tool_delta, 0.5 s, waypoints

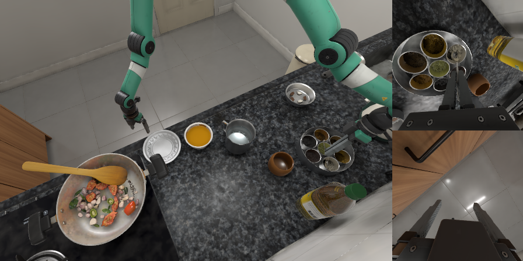R -346 897 516, -2 100 -3, -96 -1 29, 80. L 449 691 281, -38 91 -16, -46 -33 -83, 6. Base. Camera 1595, -5 87 49, 100 5 0

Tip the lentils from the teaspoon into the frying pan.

R500500500 L504489510500524523494 B500501501
